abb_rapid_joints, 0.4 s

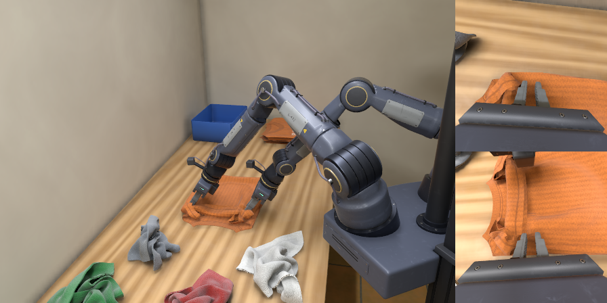R joints -50 87 -5 66 -31 10 23, 463 315 30, 33 44 -84, 80 -59 0, 16. L joints 1 67 -42 78 -15 8 56, 588 484 30, 32 44 -84, 81 -59 0, 16. Torso joints 571. Base. Camera -676 774 809, 86 -29 -41, -35 -94 -5
T_ROB_R: MoveAbsJ [-49.7,87.0,-4.6,66.0,-31.0,10.4,22.7], vmax, fine, tool0;
T_ROB_R: g_MoveTo 16.3;
T_ROB_L: MoveAbsJ [1.1,67.3,-42.1,78.3,-15.3,8.0,56.1], vmax, fine, tool0;
T_ROB_L: g_MoveTo 16.2;
Set_torso [571.4];
Set_base [0.0,0.0,0.0];

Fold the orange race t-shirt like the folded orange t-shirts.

T_ROB_R: MoveAbsJ [-56.6,88.5,-7.2,65.8,-28.5,10.4,27.7], vmax, fine, tool0;
T_ROB_L: MoveAbsJ [4.5,64.0,-41.8,84.2,-16.9,2.3,53.3], vmax, fine, tool0;
Set_base [0.1,0.0,0.0];
